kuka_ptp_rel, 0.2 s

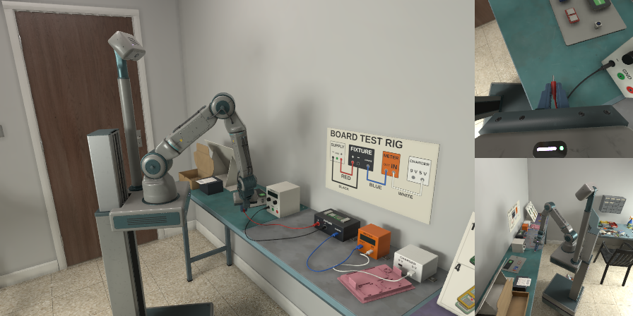R joints 8 46 5 126 67 33 16, 434 105 61, -5 56 -82, 100 10 0, 10. Torso joints 599. Base. Camera 332 -1324 701, 6 97 -26, 100 -7 -4

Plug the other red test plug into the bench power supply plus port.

PTP_REL {A1 2.02, A2 -0.30, A3 1.75, A4 1.18, A5 8.24, A6 -2.64, A7 -1.16}
GRIP(0.0)
